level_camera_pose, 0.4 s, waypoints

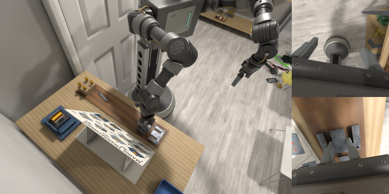R 56 869 400, 0 100 0, 59 0 81, 32. L 559 622 571, 0 100 0, -84 0 -55, 110. Base. Camera 901, 5 82 57, 100 -7 0
R514717350500600500559500581032 L640656393500600500416500445110 B500500500

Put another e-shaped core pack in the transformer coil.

R510700352500600500559500581000 L640655393500600500416500445110
